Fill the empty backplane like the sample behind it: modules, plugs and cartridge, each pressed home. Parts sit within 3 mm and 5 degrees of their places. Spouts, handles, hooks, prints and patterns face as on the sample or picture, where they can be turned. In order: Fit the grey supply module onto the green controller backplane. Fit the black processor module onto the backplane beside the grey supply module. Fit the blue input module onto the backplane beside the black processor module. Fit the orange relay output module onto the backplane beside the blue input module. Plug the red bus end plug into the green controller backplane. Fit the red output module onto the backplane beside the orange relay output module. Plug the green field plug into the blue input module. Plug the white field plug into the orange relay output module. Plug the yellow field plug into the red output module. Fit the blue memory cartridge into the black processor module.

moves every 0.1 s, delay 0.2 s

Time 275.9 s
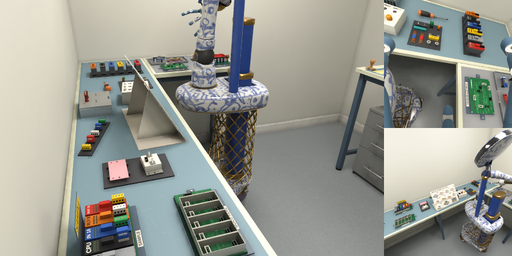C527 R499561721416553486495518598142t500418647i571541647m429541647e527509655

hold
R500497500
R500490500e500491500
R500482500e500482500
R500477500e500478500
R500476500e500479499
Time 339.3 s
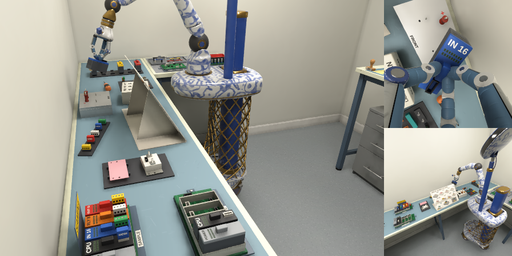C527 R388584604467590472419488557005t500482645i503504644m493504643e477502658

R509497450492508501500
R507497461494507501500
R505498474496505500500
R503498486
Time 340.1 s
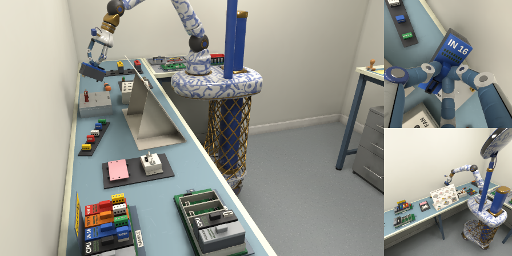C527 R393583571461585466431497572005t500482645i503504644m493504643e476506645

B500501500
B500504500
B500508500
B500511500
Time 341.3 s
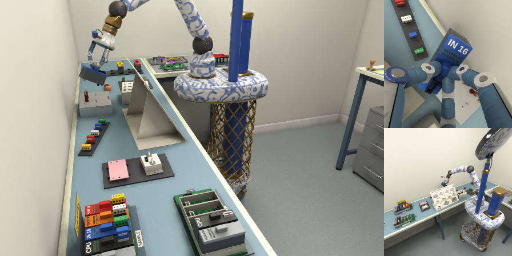C527 R399583555460585466431497572005t500482645i503504644m493504643e482506629

B499542500
B498544500
B498546500
B498548499
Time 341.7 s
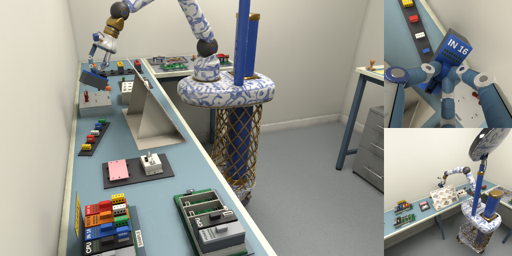C527 R405583539460585466431497572005t500482645i503504644m493504643e488506613

B499549499
B499550500
B498551500
B498552500
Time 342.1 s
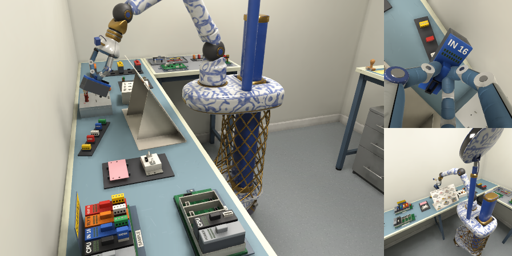C527 R411583520460585466431497573005t500482645i503504644m493504643e495506594

B498552500
B498552500
B498552500
B498551500
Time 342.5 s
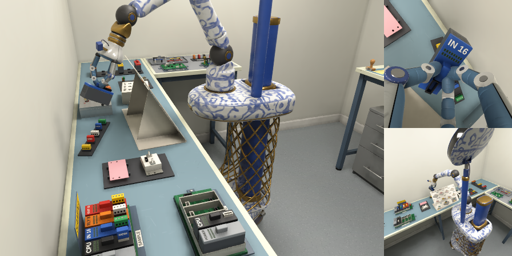C527 R419583498460585466431497573005t500482645i503504644m493504643e502506572

B499550500
B499549500
B498547500
B498544500
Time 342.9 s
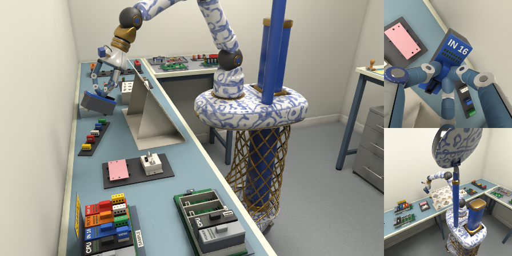C527 R427583477460585466431497573005t500482645i503504644m493504643e510506550

B499543499
B499541500
R500500500 B499538500
B499535500
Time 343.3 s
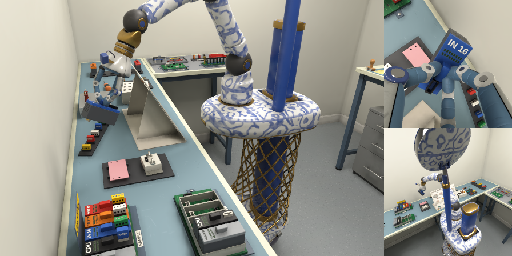C527 R433582458460585466431497573005t500482645i503504644m493504643e517506532

B499532500
B499529500
B499526500
B499522500
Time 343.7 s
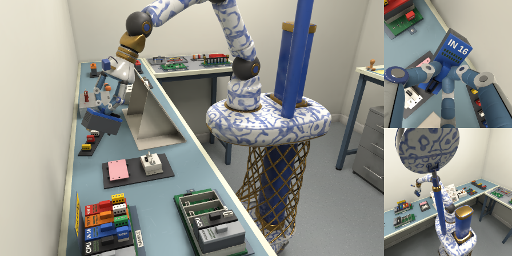C527 R438583443460585466431497573005t500482645i503504644m493504643e522506517

B499518500
B499514500
B500510500
B500506500
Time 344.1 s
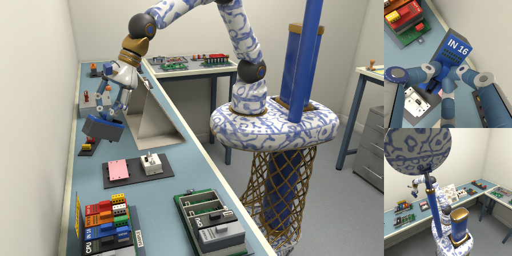C527 R442583433460585466431497573005t500482645i503504644m493504643e525506507

hold
hold
hold
hold
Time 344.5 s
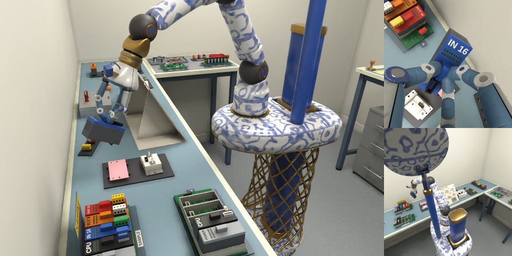C527 R443583430460585466431497573005t500482645i503504644m493504643e526506504

hold
hold
R508500496500501498500
R518501490501503496500
R530502483503505493500
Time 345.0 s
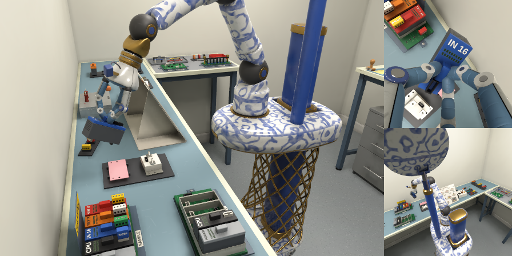C527 R443583431460585466431497573005t500482645i503504644m493504643e526506505

R539503477504507490500
R547505472504508488500
R552507469505509488500
R554509468506510488500
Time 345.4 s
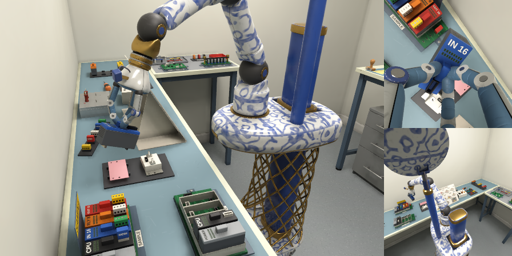C527 R455584424467590472437501577005t500482645i503504644m493504643e529506500

R553511469506510488500
R553513469506510488500
R553515469506510488500
R552520470506509489500
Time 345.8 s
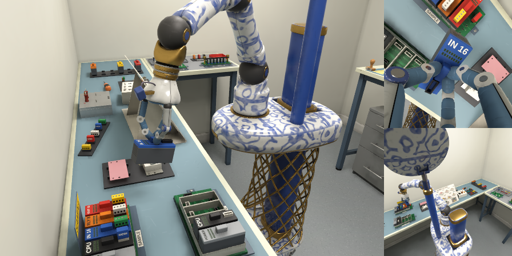C527 R479588410480597483449504586005t500482645i503504644m493504643e533510489

R548525472506509490500
R538531477506507492500
R527535484504505494500
R514535492
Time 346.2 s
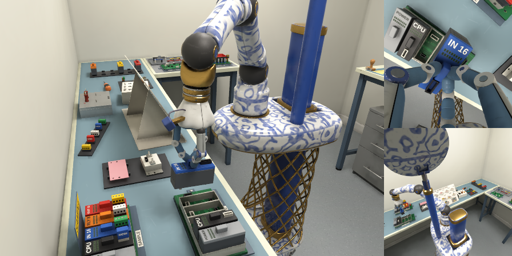C527 R501597397494600495463503593005t500482645i503504644m493504643e536520475

R505531498500501499500
R501526500
R499519500
R499509501
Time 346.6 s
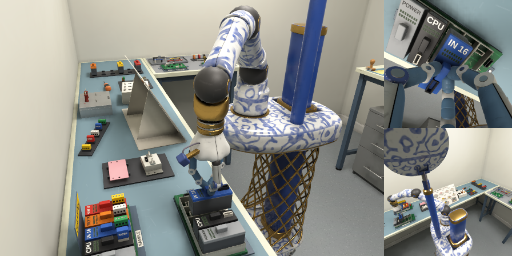C527 R509613393500600499468500595005t500482645i503504644m493504643e536528467

hold
R500499500
R500499500
R500499500
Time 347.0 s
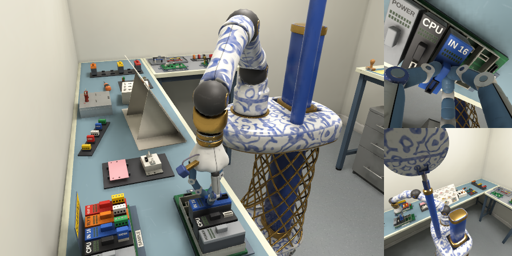C527 R509618393500600499468501595005t500482645i503504644m493504643e536529466

R499501500500500499500
R499504500
R499506500
R500507500
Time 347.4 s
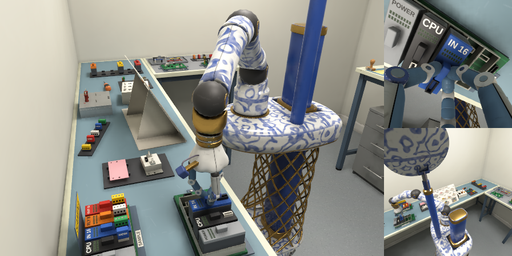C527 R509619393501600499468501595005t500482645i503504644m493504643e535530466

R500508500
R500509500
R500510500
R500513500
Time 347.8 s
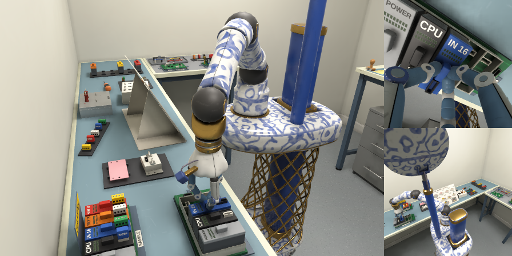C527 R509622393501600499468501595005t500482645i503504644m493504643e535531465

R500515501
R500514501
R500515500
R500514500
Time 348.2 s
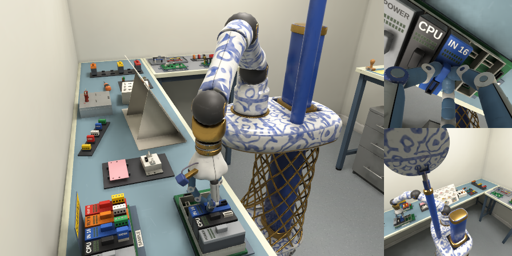C527 R509624393500600498468502595005t500483645i503504644m493505643e535532465

R500510500
R500506500
R500502500
R500498501
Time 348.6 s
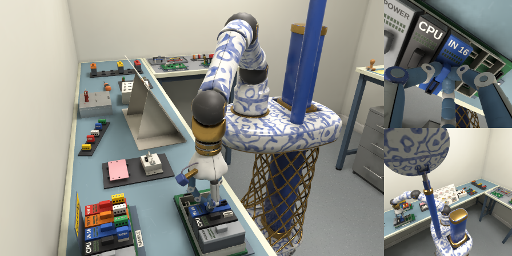C527 R509624393500600498468502595005t500483644i503505644m493505643e535532465

hold
R500498500
hold
hold
Rt500513494i484489488m514491490
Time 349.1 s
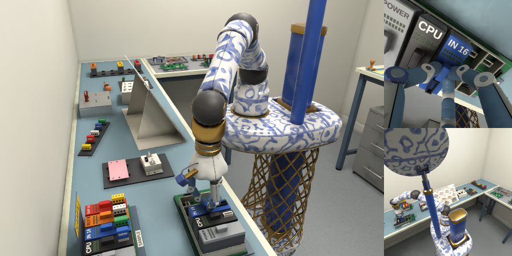C527 R509623393501600499468501595005t500483645i503504644m494505643e535532465

Rt500499500i499500500m501500500
Ri501500500m499500500
Rt500499499i501501499m499501499
Rt500499499i501500499m499500499
Rt500498499i502501499m499501499
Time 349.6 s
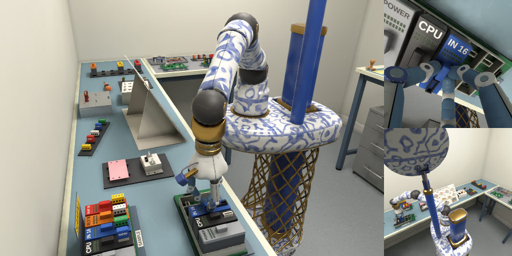C527 R509623393501600499468501595009t500480645i505506646m492506644e535532465

Rt500493501i510504501m493504502
Ri517507501m491505503
Rt500496502i514505502m491504503
R500500501t500500501i507503501
